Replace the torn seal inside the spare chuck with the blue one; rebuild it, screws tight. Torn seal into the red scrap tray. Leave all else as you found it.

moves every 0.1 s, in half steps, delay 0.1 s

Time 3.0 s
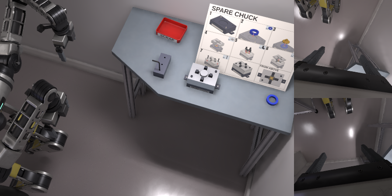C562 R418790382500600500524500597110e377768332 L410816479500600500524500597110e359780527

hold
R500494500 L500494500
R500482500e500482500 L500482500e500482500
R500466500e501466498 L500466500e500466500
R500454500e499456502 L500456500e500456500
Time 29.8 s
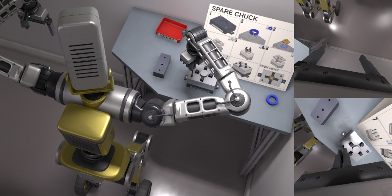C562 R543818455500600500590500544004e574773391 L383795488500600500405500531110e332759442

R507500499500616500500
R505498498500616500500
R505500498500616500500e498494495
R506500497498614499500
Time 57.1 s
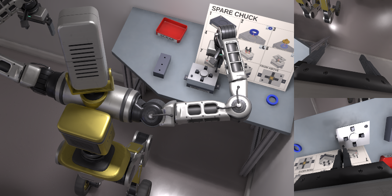C562 R570818457500600501406500533004e576778387 L383795488500600500405500531110e332759442

hold
R499500502500520500500
R497500501500544500500
R496500503500576500500
R495500504500602500500e498490504
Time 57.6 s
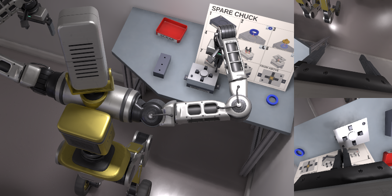C562 R570818458500600501412500548004e576778387 L383795488500600500405500531110e332759442

R497500505500612500500
R497500505500614500500
R497500505500616500500
R499500506500616500500e497490505
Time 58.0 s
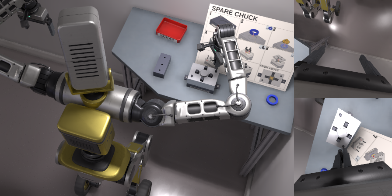C562 R569818459501600500486500599004e575777389 L384795488500600500405500531110e332759442

R501500507500616500500
R503500506502616501500
R504500505500616500500
R507500504500616500500e498490504
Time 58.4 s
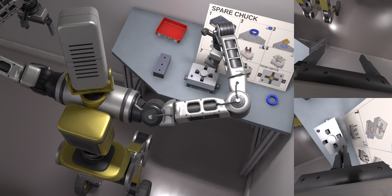C562 R569818460500600500568500573004e575775390 L383795488500600500405500531110e332759442

R505500503500616500500e497488501
R506500501500616500500
R506500501500616500500
R507500499500616500500
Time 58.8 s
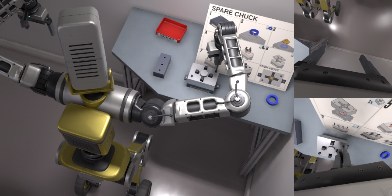C562 R571818461500600500600500493004e575774390 L383795488500600500405500531110e332759442

R506500497500616500500e499496497
R505500496498616499500
R503498495498616499500
R503500495500616500500
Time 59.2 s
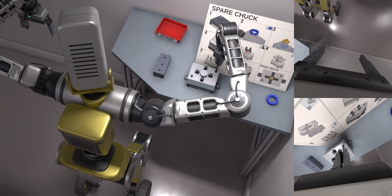C562 R572818460499600500566500425004e575774389 L383795488500600500405500531110e332759442

R503500495500616500500e499498493
R501500494500614500500
R498500495500614500500
R497500494498612499500e499498493
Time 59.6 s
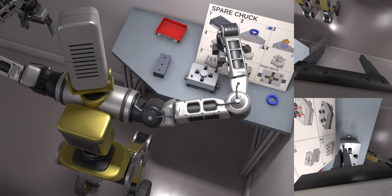C562 R572818459499600501472500404004e575774387 L383795488500600500405500531110e332759442

R497502494498588499500
R497502496500558500500
R500504500500528500500
R500506500
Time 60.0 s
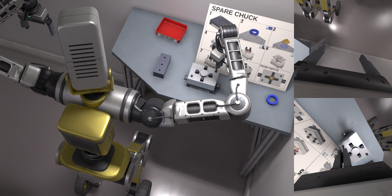C562 R572818458500600500424500435004e575774386 L383795488500600500405500531110e332759442

R500506500500496500500
R500506500500492500500
hold
hold
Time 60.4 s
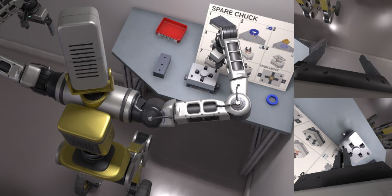C562 R572820458500600500425500433004e575775386 L384795488500600500405500531110e332759442

hold
R502498501500474500500
R501498503500446500500
R503500504500418500500
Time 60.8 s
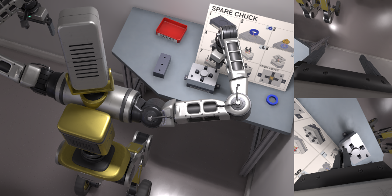C562 R572820458500600500436500423004e575775386 L384795488500600500405500531110e332759442

R502500505500396500500
R501500507499388502500
R501500507499384502500
R499500506502384501500
